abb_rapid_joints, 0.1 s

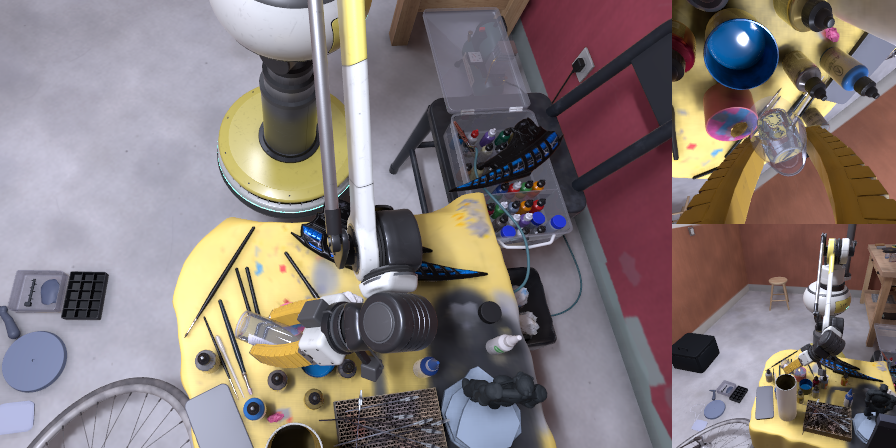R joints 46 75 131 -38 100 -54, 386 -597 801, -56 -30 -77, 17 -95 25, 44. Torso joints 137. Camera 487 -682 1572, -14 36 -92, 83 55 9
MoveAbsJ [46.1,75.1,131.4,-38.2,99.8,-54.4], vmax, fine, tool0;
g_MoveTo 44.2;
Set_torso [137.1];

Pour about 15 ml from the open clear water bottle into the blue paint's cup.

MoveAbsJ [45.2,77.6,130.8,-41.4,101.7,-54.8], vmax, fine, tool0;
g_MoveTo 38.1;
